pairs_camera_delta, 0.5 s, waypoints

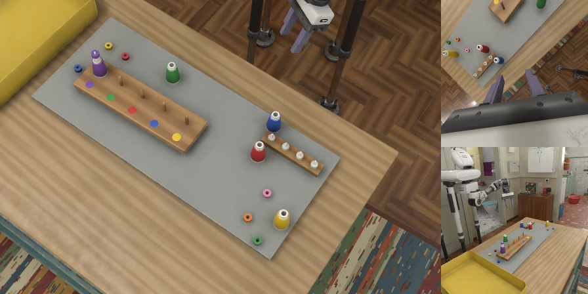R 157 -240 1344, -31 59 75, -37 -80 47, 46. Camera 1319, 1 -45 -90

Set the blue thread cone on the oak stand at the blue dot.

position x=-16 y=+61 z=+38 rotation rx=-4.6 ry=-24.2 rz=-22.6
